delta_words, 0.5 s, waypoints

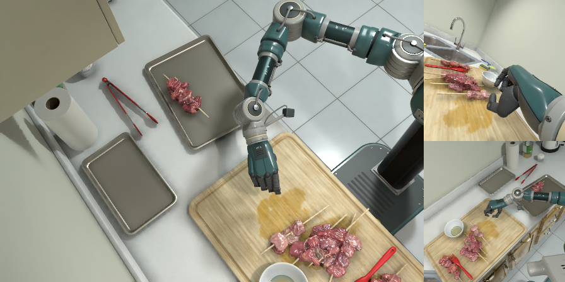R 79 1100 335, 27 80 -54, 2 -56 -83, 10, tips 17 29 106, 18 65 108, 6 44 74, -10 40 66, -21 39 60. Camera 1248, -8 91 40, 100 9 0

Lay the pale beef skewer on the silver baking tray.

R right 116 near 88 tipaway 8 ccw 26 tipleft 16 open 1t500499500i500500500m500500500r500500500l500500500
